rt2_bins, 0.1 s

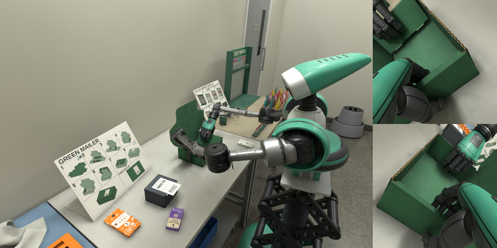R 553 -165 43, 1 12 -99, 2 99 12, 42, tips 15 21 123, 21 78 126, 4 78 125, -12 75 122, -28 77 109. L 560 77 20, 0 8 -100, 13 99 8, 5, tips 16 -38 123, 21 -58 125, 4 -57 124, -13 -56 122, -28 -56 109. Base. Camera 54 989 758, 46 -78 -43, -86 -50 -1

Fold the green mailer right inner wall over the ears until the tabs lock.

0 128 126 126 124 128 130 163 128 128 128 128 128 128 128 128 128 128 128 128 128 128 128 128 128 128 128 128 128 254 128 128 128 128 128 128 128 128 128 128 128 128 128 128 128 128 128 128
